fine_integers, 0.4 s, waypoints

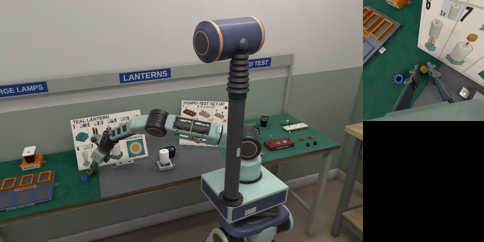R 617 562 26, 40 40 -82, 70 -71 0, 23. Base. Camera -757 617 907, 83 -36 -42, -41 -91 -2
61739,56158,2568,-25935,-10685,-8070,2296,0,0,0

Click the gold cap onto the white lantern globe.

60200,50614,8224,-26278,-10060,-8119,68,1,15,0
